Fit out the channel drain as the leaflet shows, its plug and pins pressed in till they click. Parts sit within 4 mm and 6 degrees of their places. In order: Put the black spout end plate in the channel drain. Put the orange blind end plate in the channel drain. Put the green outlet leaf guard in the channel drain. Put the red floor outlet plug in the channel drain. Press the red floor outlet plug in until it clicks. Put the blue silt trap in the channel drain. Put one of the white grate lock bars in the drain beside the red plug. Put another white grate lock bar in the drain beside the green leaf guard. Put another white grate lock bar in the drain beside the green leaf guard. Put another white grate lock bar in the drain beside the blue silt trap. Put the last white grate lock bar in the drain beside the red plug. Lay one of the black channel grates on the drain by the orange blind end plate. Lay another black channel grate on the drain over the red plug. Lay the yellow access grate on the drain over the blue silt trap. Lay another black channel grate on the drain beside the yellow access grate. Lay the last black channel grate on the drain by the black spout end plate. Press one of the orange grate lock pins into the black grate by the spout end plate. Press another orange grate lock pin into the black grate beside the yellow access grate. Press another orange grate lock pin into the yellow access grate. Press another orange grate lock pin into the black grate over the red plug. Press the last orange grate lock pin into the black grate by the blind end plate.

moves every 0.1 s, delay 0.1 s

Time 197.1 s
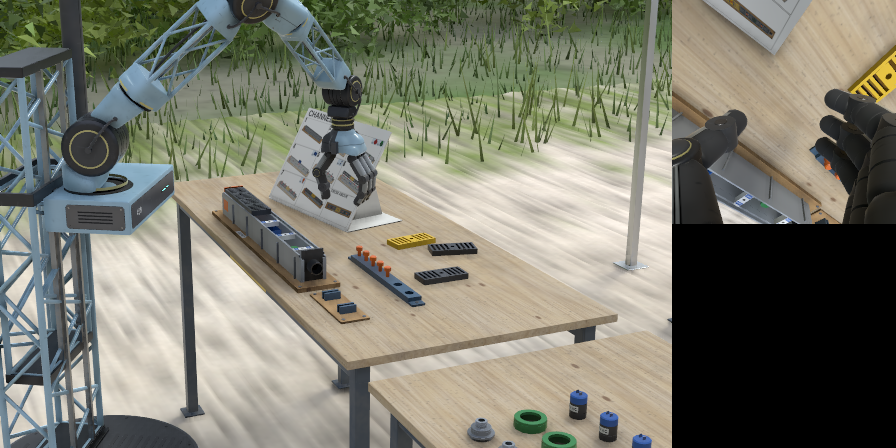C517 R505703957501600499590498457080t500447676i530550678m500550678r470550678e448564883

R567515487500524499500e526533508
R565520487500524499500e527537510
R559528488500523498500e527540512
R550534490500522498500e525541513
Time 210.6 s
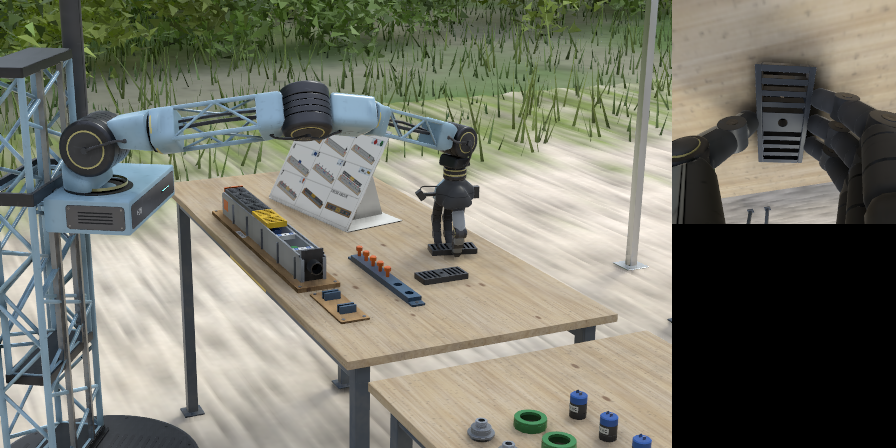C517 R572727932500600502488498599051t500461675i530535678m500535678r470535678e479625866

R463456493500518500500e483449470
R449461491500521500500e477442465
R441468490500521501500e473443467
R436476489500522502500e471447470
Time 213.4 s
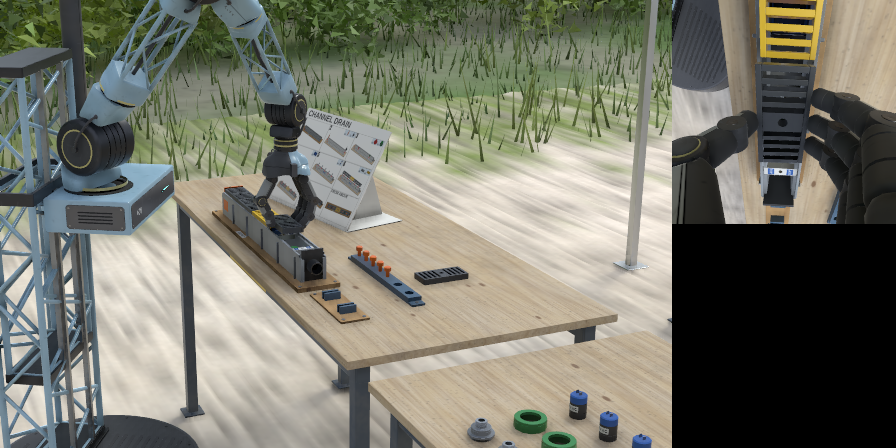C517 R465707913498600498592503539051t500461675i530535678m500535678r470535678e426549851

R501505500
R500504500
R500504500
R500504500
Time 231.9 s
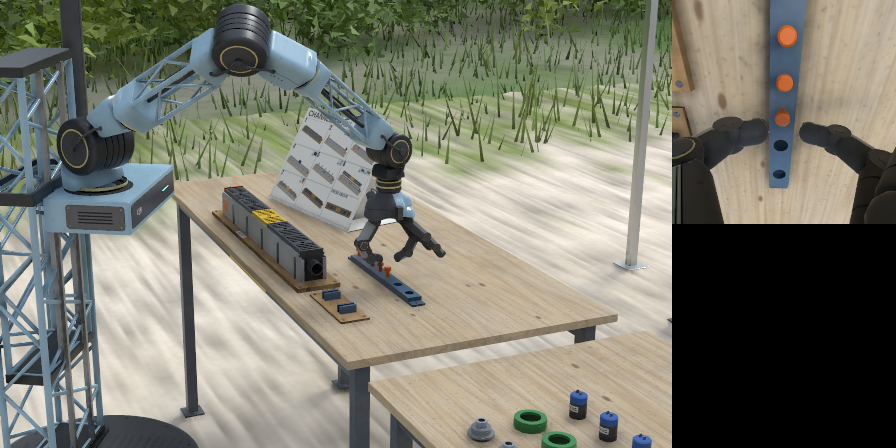C517 R528722874500600500592500538027t500474658i530625657m500524660r470625656e449584825

R499509499t500504500m500495500
R500506500t500503500m500495500
R500505501t500503500m500495500
R500502500t500503499m500495500
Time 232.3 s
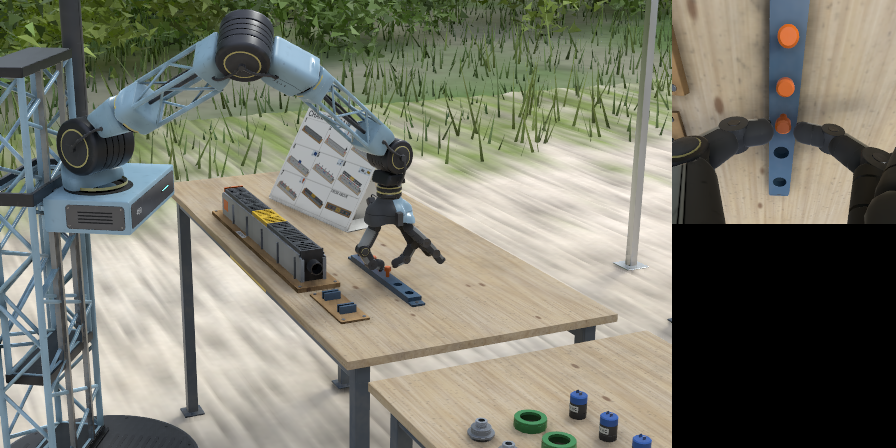C517 R528726874499600500592501538017t500478659i530625657m500518660r470625656e450586825

Rt500504499m500495500
Rt500504499m500495500
Rt500500499m500499499
Rt500501498i500496503m500496497r500497503
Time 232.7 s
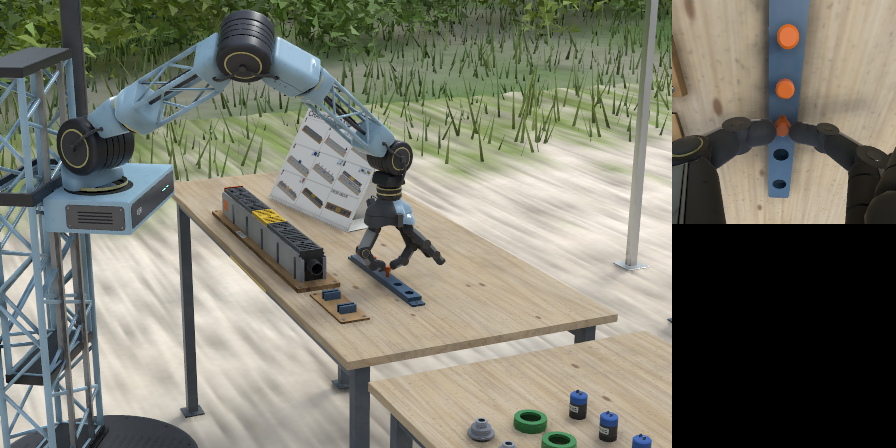C517 R528726874499600500592501538011t500480658i530625657m500515661r470625656e450586825

Ri500493506r500493506
Rt500503499i500493506m500495498r500493506
Ri500492506r500492506
Rt500504499i500492506m500495499r500492506
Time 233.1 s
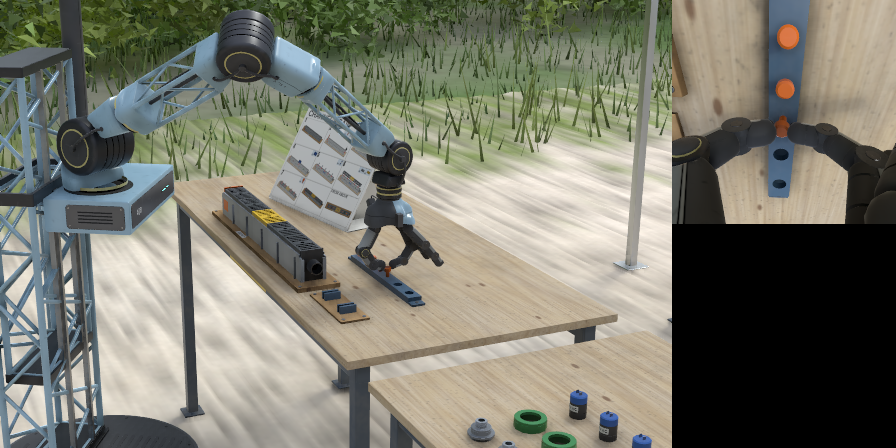C517 R528726874499600500592501538010t500480657i530620661m500513659r470620661e450586825

R500494500i500492506m500494497r500492506
R499482500t500505498i500492505m500493497r500492505
R490467502i500492505r500492505
R475457506i500492505m500492497r500492505e472465500
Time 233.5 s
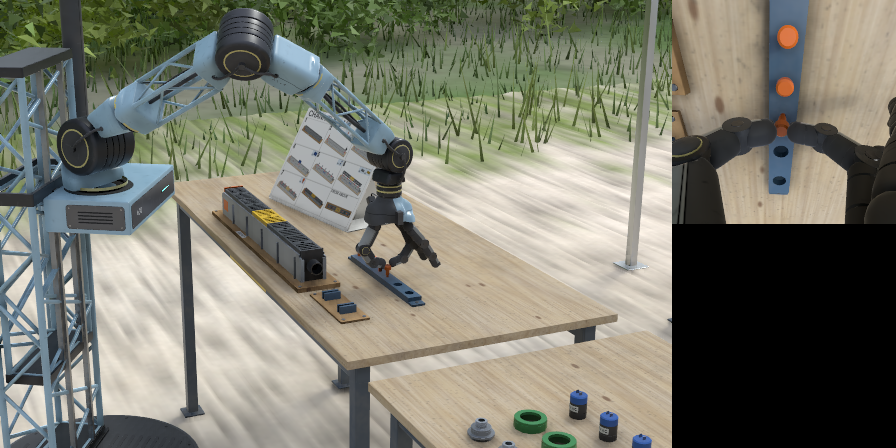C517 R527721874499600500592501538009t500481658i530609669m500513660r470609669e447581825

R459457511i500492505r500492505e464458501
R446465514500499500500t500505497i500493504r500492504e461456503
R438474516e460457507
R433479517r500496502e459460509
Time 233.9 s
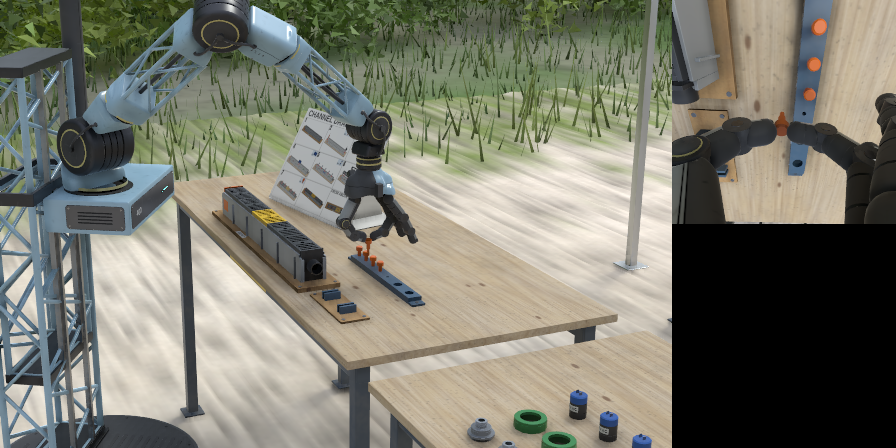C517 R510706878501600499592500539009t500481658i530600674m500513660r470600674e432564827

R433485518i500498501r500496502e461464511
R434489517e463467514
R445498514e474477512
R463509510e490490508
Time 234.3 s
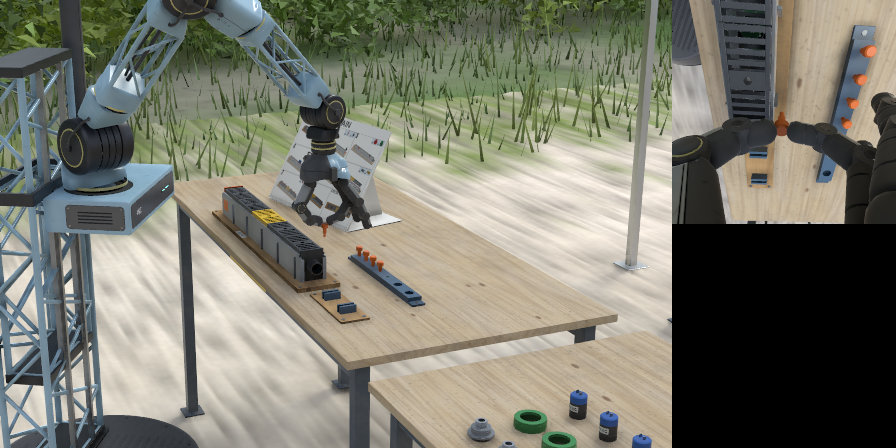C517 R484700885501600499592499539009t500481658i530598675m500513660r470595676e417550833

R481513505e502500502
R494509502
R498502500
hold
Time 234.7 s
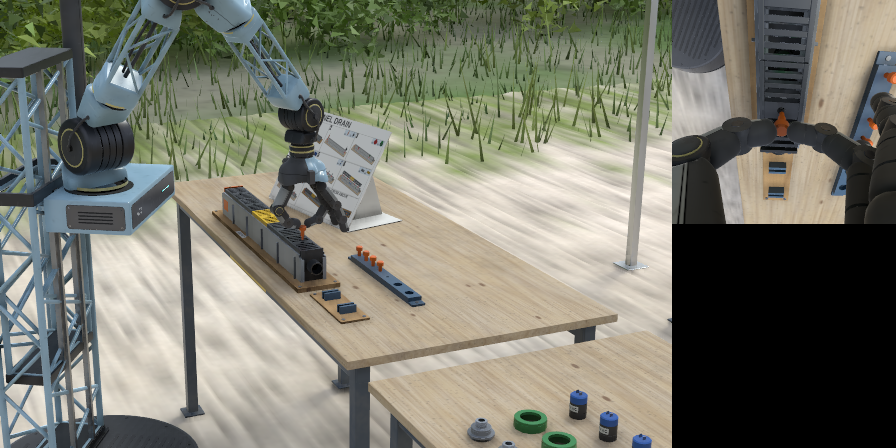C517 R477704886500600500592500539009t500481658i530598675m500513660r470595676e417550833

R500500500500500500500
hold
R499501502496500498500
R498502502492500496500
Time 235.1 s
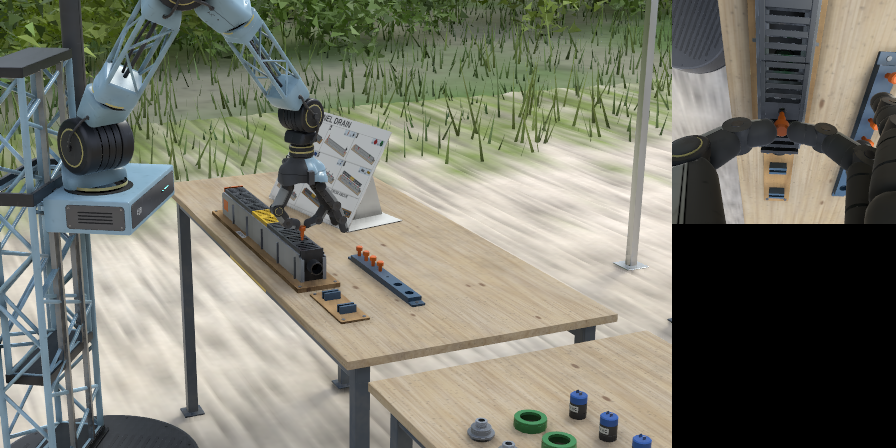C517 R476704886500600500592500539009t500481658i530598675m500513660r470595676e417550833

R498504503493500497500
R499505502
R500507499
R500507500
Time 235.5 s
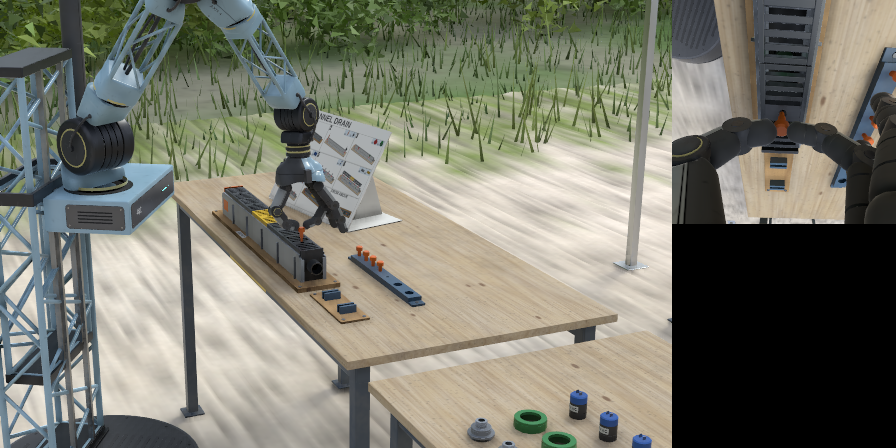C517 R476705887504600492592500539009t500481658i530598675m500513660r470595676e419548841

R500507501
R500507500
R500507499
R500507500
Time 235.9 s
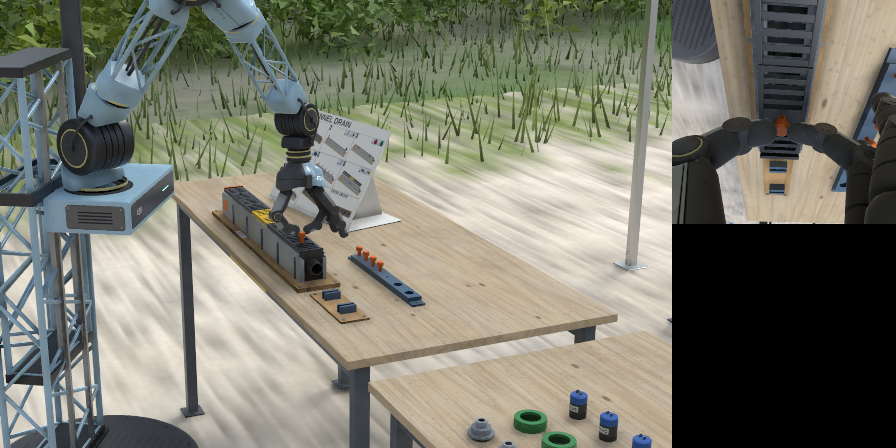C517 R476708887503600492592500539009t500481658i530598675m500513660r470595676e421549841

R500507500
R500507500
hold
hold
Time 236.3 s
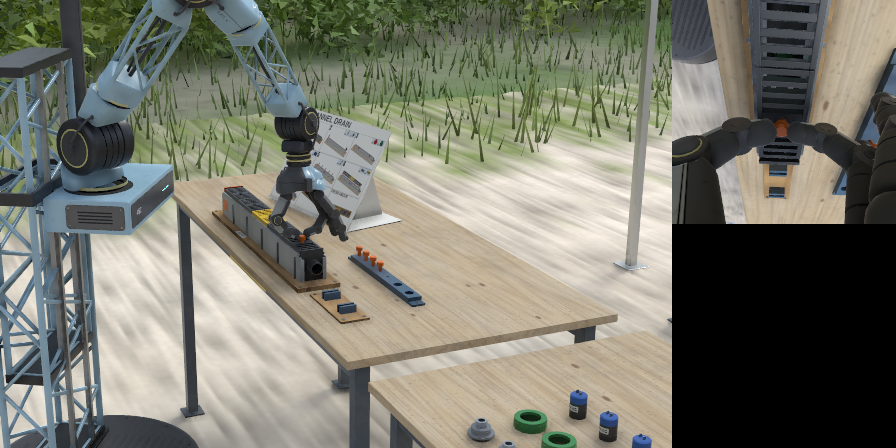C517 R476710887504600492592500539009t500480658i530598675m500513660r470595676e423550842

hold
R500508500t500510496i500501499m500486492r500504498
R500512500t500515493i500502498m500478486r500505497
R500514499t500518491i500500499m500474483r500503499e511508498
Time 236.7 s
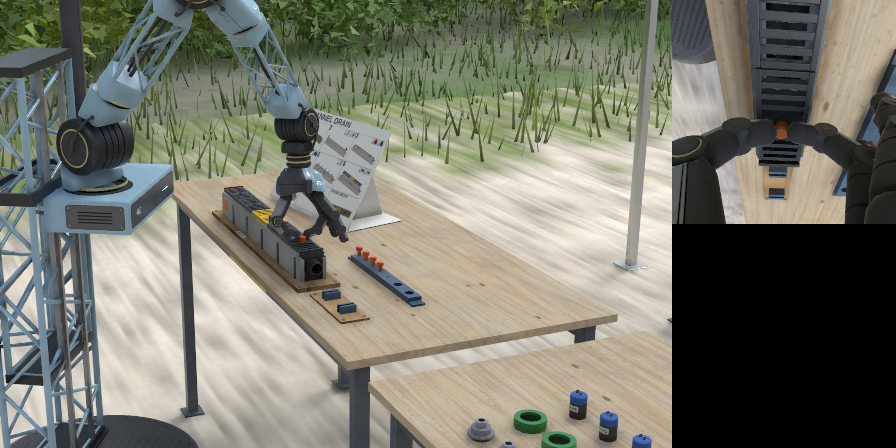C517 R476711887504600492592500539009t500481657i530598675m500513659r470596676e424550842

R500514499t500518490i500498501r500499500e510508498
Rr500497501e509508499
R500513500i500497501r500497501
hold
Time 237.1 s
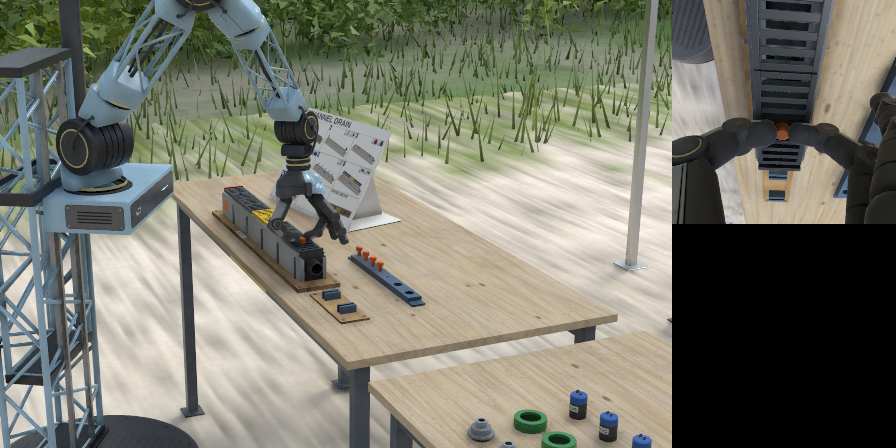C517 R476713887504600491592500539010t500481656i530595676m500514658r470596675e425551842

hold
R500505500t500509496m500485493
R500499500t500500501i500501500m500499500
R500499500t500499500
R500499500i500501500m500501500
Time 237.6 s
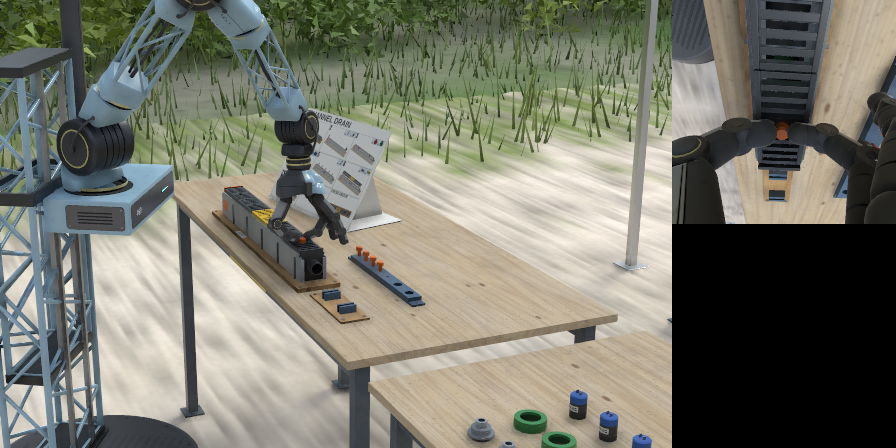C517 R476712887503600492592500539010t500480657i530595676m500514659r470596676e424551842

Rt500498499m500501500
R500497499m500502500
R501489499t500494500i500509495m500507500r500510495
R506481499t500492501i500519489m500510501r500519489
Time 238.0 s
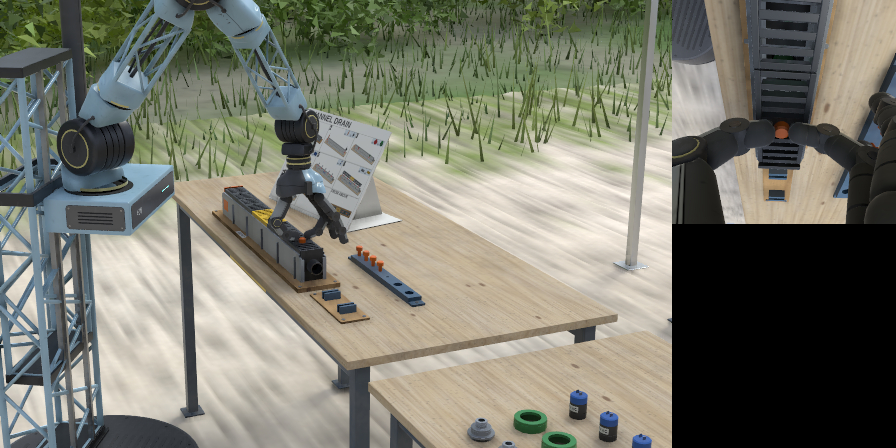C517 R476711887503600492592500539014t500478656i530597675m500516658r470597675e423550842

R524483498501500500500t500494501i500520488m500509501r500520488e499503488
R543492496502500501500t500497501i500518488m500506501r500518488e515517481
R558502494503500501500t500499501i500511491r500511492e528529478
R562506494503500501500i500508494r500507494e533534481
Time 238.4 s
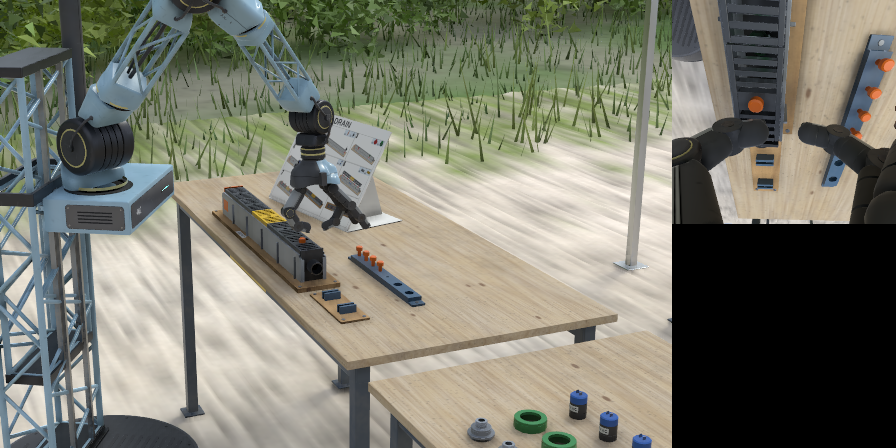C517 R491706886502600494592500539029t500473657i530620661m500525660r470621661e427555836

R563510495503500501500r500504497e536538484
R563514494503501501500e536540488
R558522495e536541492
R549526496502500499500
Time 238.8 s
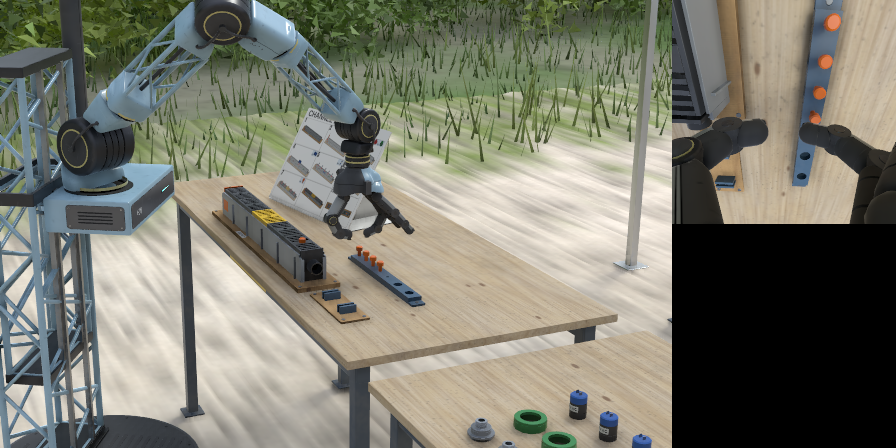C517 R515712884500600498592501538030t500472657i530624657m500525660r470624657e442572830

R531529497502500499500
R514526498i500500499
R503516500
Ri500501499
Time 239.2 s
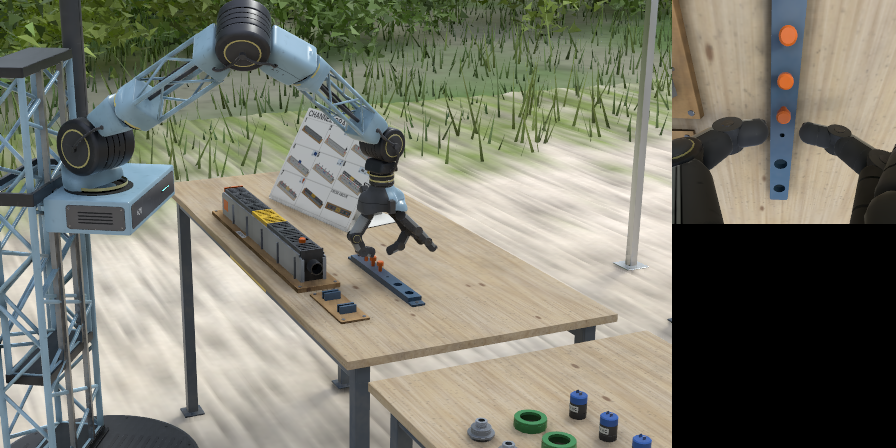C517 R524721883500600500592500538030t500472658i530623658m500525660r470624657e449581829

hold
R499500500
hold
hold
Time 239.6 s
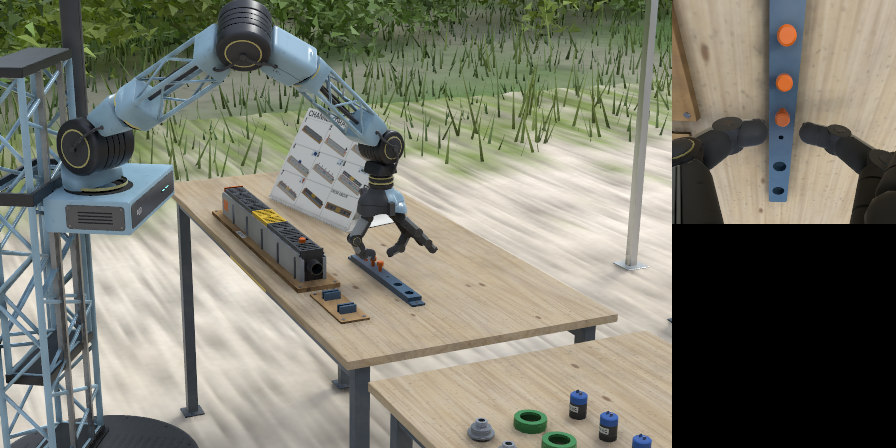C517 R524722883501600500592500538030t500472658i530625656m500525660r470624657e449581829

R500503500t500502500m500499500
R500507500t500505500m500496500
R500509500500500501500
R500508500t500504500m500496500
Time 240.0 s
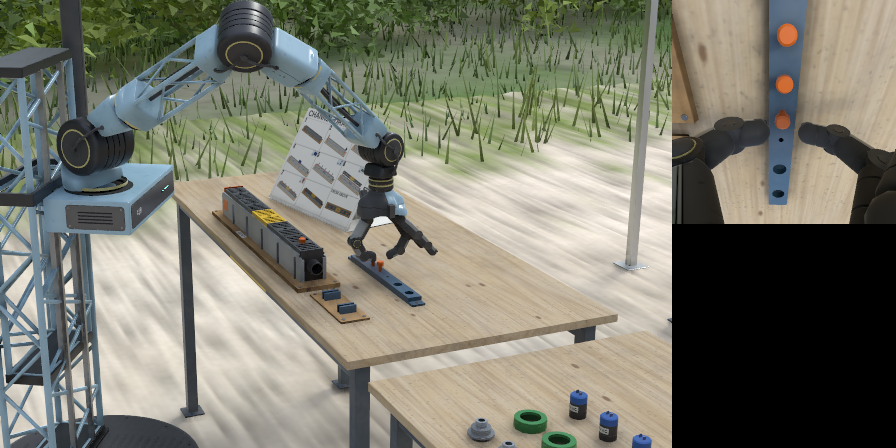C517 R524724883500600500592500538024t500476658i530625657m500523660r470624657e450582830

R500506499t500503500m500496500
R500504499t500503500m500496500
Rt500503500m500496500
Rt500503500m500496500
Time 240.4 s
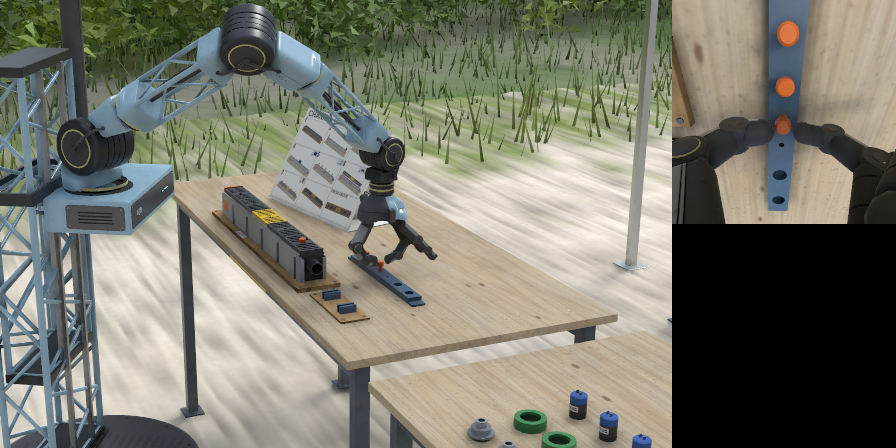C517 R524726883500600500592500538016t500479658i530625657m500518660r470624657e451583830

Rt500504500m500496500
Rt500504500m500496501
Rt500504500m500496501
Rt500500499i500499501m500498499
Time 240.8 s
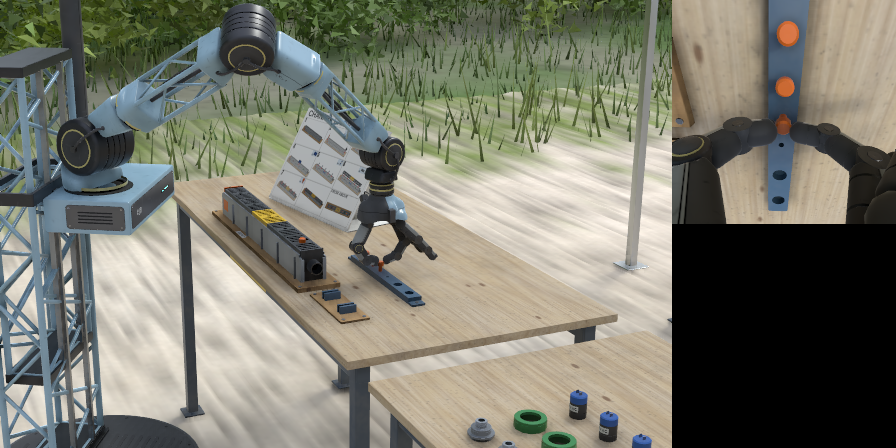C517 R524726883500600500592500538011t500481658i530625657m500516660r470624657e451583830

Rt500501498i500495504m500495497r500495504
Ri500493506r500493506
Rt500503499i500493506m500495498r500493506
R499494501t500504499i500492506r500492506
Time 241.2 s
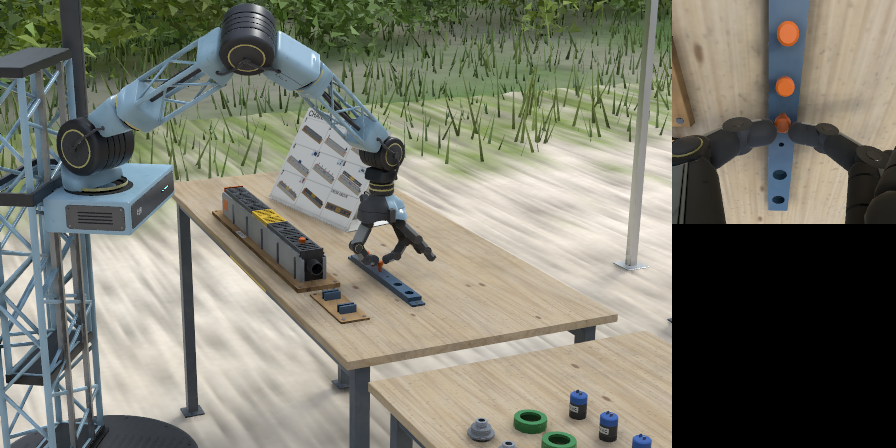C517 R524726883500600500592500538010t500481658i530620661m500514659r470620661e451583830

R499482501i500492506m500494498r500492506e492491497
R491468505t500505498i500492506m500493497r500492506e484480498
R477458511i500492505r500492505e475468502
R462458520t500503498i500492505m500496498r500493504e470460508
